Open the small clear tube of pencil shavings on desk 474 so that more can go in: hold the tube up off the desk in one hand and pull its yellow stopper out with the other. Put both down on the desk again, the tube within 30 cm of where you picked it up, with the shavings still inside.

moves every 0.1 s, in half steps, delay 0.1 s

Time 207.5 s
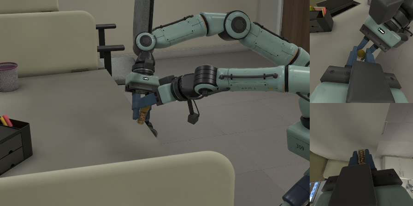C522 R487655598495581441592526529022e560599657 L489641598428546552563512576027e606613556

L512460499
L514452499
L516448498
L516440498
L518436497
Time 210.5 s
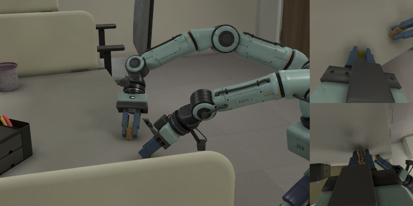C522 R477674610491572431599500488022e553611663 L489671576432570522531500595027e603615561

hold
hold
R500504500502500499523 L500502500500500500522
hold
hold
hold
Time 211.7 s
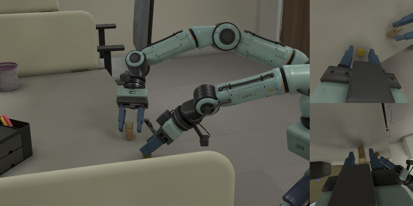C522 R477669612492573432599500488045e555609664 L492666575432570522531500595049e605610560

R506414544 L543416487
R506422541 L540424487
R504442532 L530442490
R503466518 L518466494
R500484507
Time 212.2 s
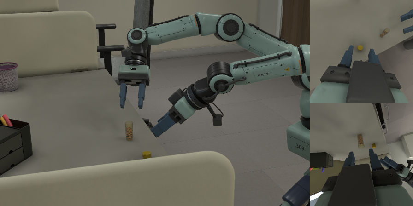C522 R479652620491573432599500488045e558603667 L500650572432570522531500595049e614598557

hold
hold
hold
hold
hold
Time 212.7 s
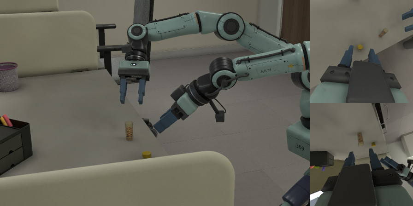C522 R479650621492573432599500488045e558602668 L501648572432570522531500595049e615597557

hold
hold
hold
hold
hold
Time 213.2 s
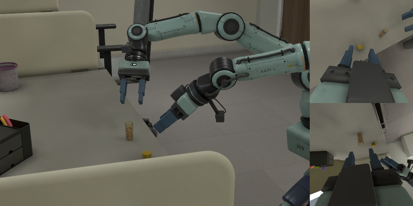C522 R479650621492573432599500488045e558602668 L501648572432570522531500595049e615597557

done
